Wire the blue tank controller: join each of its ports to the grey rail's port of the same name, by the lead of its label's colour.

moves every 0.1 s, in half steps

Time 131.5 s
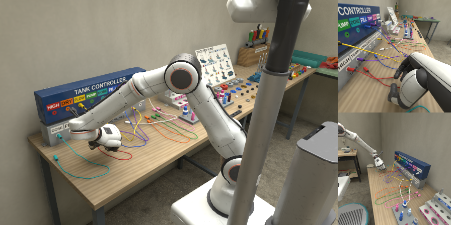C527 R435675498467585540577501563006t524547655i525586657m509562605r486557594l470556584e516562433

R512532507
R506518500
hold
hold
hold
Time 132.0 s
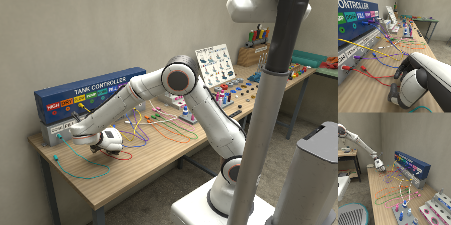C527 R435678499468585540578500563006t524547655i525586657m509562605r486557594l470556584e514563434

R489506511
R481518521
R481526521
R488526515
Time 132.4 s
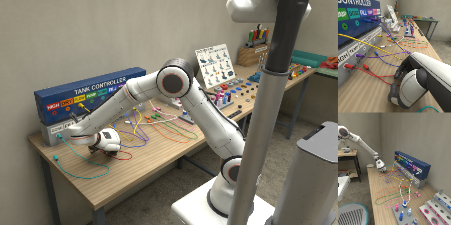C527 R432682502468586540578500562006t524547655i525586657m509562605r486557594l470556584e510567435

R495522509
R501518503
hold
hold
